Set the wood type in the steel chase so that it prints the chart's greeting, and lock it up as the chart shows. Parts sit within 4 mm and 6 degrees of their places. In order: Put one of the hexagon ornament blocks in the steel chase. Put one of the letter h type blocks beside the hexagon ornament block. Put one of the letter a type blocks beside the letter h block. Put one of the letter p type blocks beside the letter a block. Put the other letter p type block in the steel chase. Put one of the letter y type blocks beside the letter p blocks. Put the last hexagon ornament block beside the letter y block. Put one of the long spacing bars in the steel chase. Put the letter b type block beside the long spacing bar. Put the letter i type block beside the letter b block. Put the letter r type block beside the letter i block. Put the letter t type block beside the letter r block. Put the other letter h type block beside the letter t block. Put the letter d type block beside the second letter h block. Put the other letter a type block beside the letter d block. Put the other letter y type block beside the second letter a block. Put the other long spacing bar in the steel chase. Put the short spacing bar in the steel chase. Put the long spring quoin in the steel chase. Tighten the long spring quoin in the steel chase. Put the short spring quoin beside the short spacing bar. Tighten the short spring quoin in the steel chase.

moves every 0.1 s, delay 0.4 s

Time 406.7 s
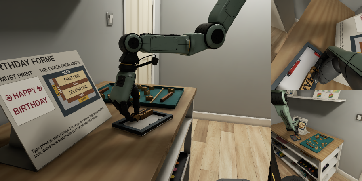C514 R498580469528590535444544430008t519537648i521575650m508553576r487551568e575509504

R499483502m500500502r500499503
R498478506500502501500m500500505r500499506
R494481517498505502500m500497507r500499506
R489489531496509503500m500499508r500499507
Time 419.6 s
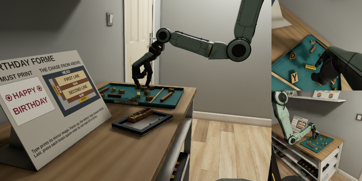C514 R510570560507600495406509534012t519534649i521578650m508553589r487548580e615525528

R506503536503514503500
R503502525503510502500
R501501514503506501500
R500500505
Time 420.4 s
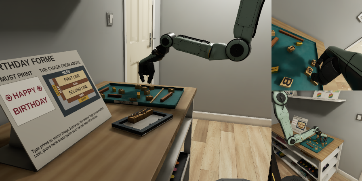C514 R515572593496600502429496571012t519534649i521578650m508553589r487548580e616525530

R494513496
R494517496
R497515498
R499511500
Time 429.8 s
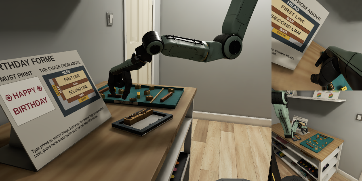C514 R481569506491599506416490553019t519530648i520583650m508552589r487548580e596520516

R484501548500497499500
R484502549499497499500
R483501549499497500500
R484501548500497500500
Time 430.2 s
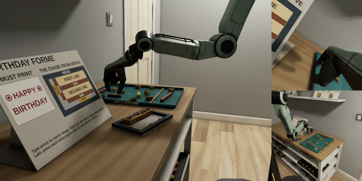C514 R474569528493600504413491548019t519530648i520583650m508552589r487548580e591519522

R484502548500497500500
R484502548500497500500
R484502548500497499500
R484502546500497499500
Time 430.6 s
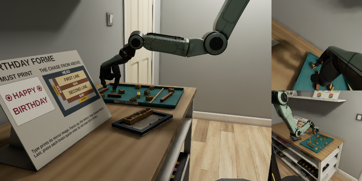C514 R467570549494600503410494544019t519530648i520583650m508552589r487548580e583516530

R486502543500497500500
R490502531500498500500
R494501518
R497500508
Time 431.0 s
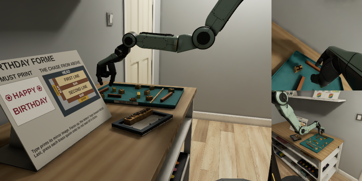C514 R460571571496600502408496539019t519530648i520583650m508552589r487548580e573509541

hold
hold
hold
hold
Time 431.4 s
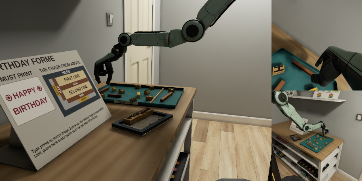C514 R456571583496600501407496537019t519530648i520583650m508552589r487548580e568504546

hold
R500500499
hold
hold
hold
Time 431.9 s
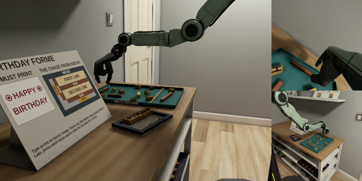C514 R456571583496600502407496537019t519530648i520583650m508552589r487548580e568504546

R499502498t500503500i500495499
R499504496501499501500t500504500i500493499
R499507494501499502500t500504500i500494500
R499511493501500502500t500504500i500496500
R499513495t500503500
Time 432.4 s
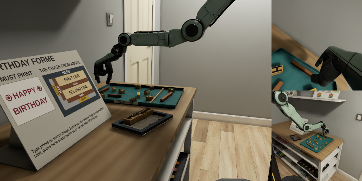C514 R456572583496600502407496537019t519530648i520583650m508552589r487548580e568504546

R500513497500500501500t500503500i500498500
R500513499i500497499
R500513500t500500501i500499500
R500510500t500501500i500499500
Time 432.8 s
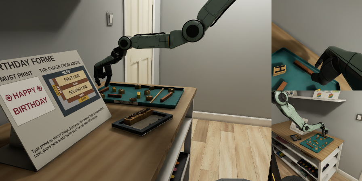C514 R455576581494600503407493536010t519535648i521576650m508552589r487548580e568505545

R500507500t500504499i500496499m500500499r500500499
Rt500501499i500501500m500500501r500500501
Rr500500501
Rt500499501m500500501r500500501
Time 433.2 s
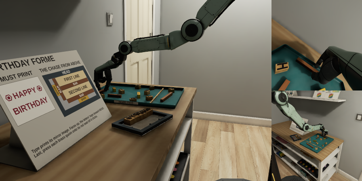C514 R455581580493600503407493536008t519536649i521574650m508552589r487548580e567504545

R500500500
Ri500500501
Rt500503500i500497500
Rt500506500i500495500
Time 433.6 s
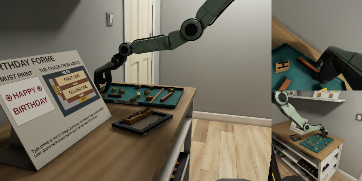C514 R455582580493600503407492536007t519538648i521575650m508552590r487548580e566503545

Ri501494500
Rt500506499i501495500
Rt500502499i500498499
Rt501506498i501495498m500500498r500500498
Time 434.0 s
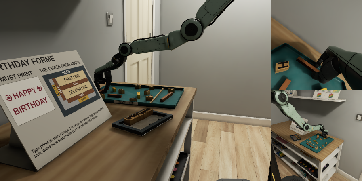C514 R455582580493600503407493536005t519539649i521573650m508552590r487548580e566503545

Rt501509497i501491497m500499496r500500496
R500499500t501511497i502490497
R500494500m500500496r500500496
R500486500m500500496r500500497
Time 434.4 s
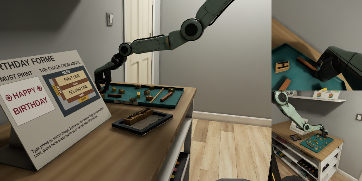C514 R455582580493600503407493536001t519542649i521571650m508552590r487548580e566503545

R502479498m500500496r500500497
R505476495m500500496r500500497
R512482487500501500500
R520491477500502500500m500500496r500501497
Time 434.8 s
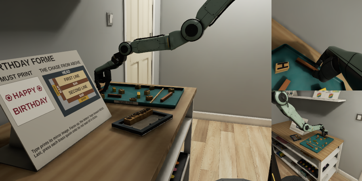C514 R455581580493600503407492536000t519543648i522570650m508552585r487548575e567504545

R528498468500503499500
R533499464500503499500m500500497r500501497
R534500461499503499500
R533500460499503499500t502510497m500501498r500501498
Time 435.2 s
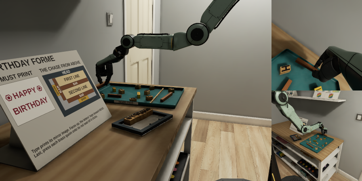C514 R460572574493600503408492538000t519543648i522570650m508552580r487549572e576511540

R532500459500503499500
R531501459500503499500
R530501458499503499500m500501499r500502499
R529501456499503499500
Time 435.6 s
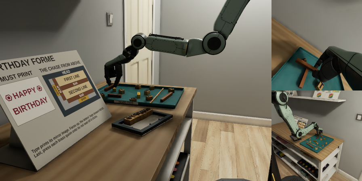C514 R475571557493600503410492542000t519543648i522570650m508552577r487550569e592519531

R528502455499503499500
R526502455499503498500
R524502454499503498500
R522503453500503499500
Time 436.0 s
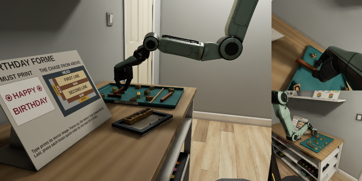C514 R486571541493600503412493546000t520543648i522570650m508553576r487551568e603523526

R521503452500503499500
R520503451499503499500
R518503451499503499500
R516504451499503499500
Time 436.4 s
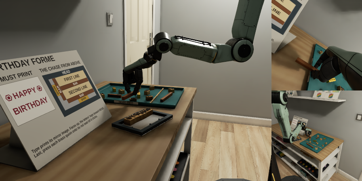C514 R499571518494600504414493551000t520543648i522570650m508554576r487552567e614525522

R515504450499503499500
R515504450499503498500
R513504452499502498500
R512503456499502499500
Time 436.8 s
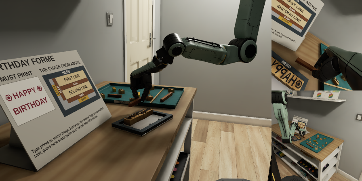C514 R507573497495600504417493555000t520543648i522570650m508554576r487552567e615525518

R509502467
R505502479499501499500
R502501490
hold
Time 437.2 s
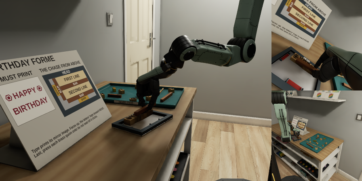C514 R513574476496600503419495559000t520543648i522570650m508554576r487552567e611523512

hold
Rt503509498
hold
hold
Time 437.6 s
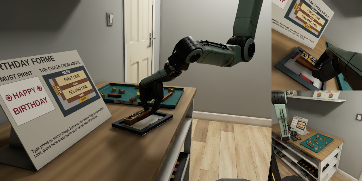C514 R514575470496600503420495560000t520543648i522570650m508554576r487552567e609523509

R501503500500502500500
R501508500500503500500
R501513500500503500500
R501515500500503500500
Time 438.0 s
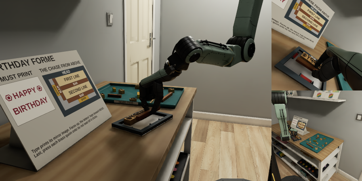C514 R514575470497600503420496560000t521543649i522570650m508554576r487552567e609523509

R500513500
R500509500
R500504500
hold
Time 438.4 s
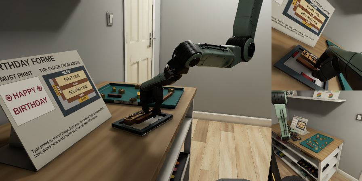C514 R515579470497600503423496563000t521543649i522570650m508554576r487552567e608523509

hold
Rt501505499i500495499
Rt500499500i500499500
Ri500501500
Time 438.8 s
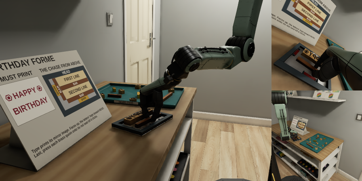C514 R514582470497600503423496564000t521543649i522570650m508554576r487552567e608522508

Rt500499500
Rt500499500i500501500
Rt500498500i500501500
Rt500496500i500503500
Rt501495500i500503499
Rt500495500
Ri500501500
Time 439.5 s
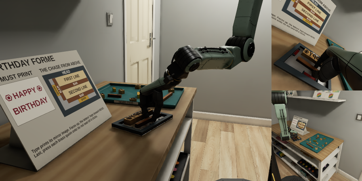C514 R514582470497600503423496564002t520542649i522572651m508554576r487552567e608523508

R500497500t500496501
R500491500
R500487500t500499500i500499500m500499505r500498504
R500485500t499502500i499499500m500498508r500498506
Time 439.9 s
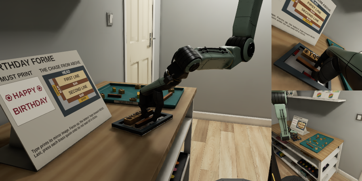C514 R514582470497600503423496564006t521539648i522575650m508554576r487552567e608523508

R500488500m500499505r500499506
Rm500500507r500499507
Rm500500506r500499506
Rr500498505
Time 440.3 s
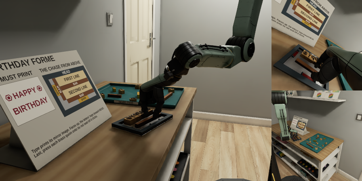C514 R515578470497600503423496564009t521536649i522575650m508553578r487551569e608523508

Rm500500503
R499500500501500501500t500497500i500503500m500501502
R498499500501500502500t500494500i499507500
R496499501502499503500t500491500i499510500
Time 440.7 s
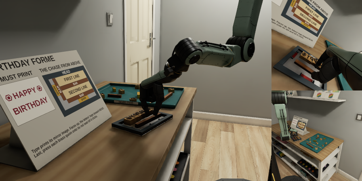C514 R514576470497600503423496564006t520538649i521574650m508552587r487549578e608523508

R493499502504498505500t500489500i499511500
R491499503505498506500t500489500i499511500
R490498503505498506500t500488500i499511500
R492499502504498506500t500488500i500511500
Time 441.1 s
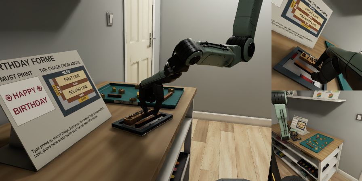C514 R514576470495600504423493564013t520534649i521578650m508553589r487548579e608523508

R494502501503498505500t500488500i500511500
R497506501t500490500i500509500
R498510501
R499511501
